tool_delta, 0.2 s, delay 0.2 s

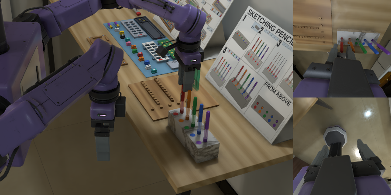R -80 707 866, 0 100 0, -2 0 -100, 94. L 132 791 1244, 0 100 0, 28 0 -96, 30. Base. Camera 953, 1 56 83, 100 -2 0

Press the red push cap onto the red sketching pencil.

R500500500 L452478460500500495500 B500500500
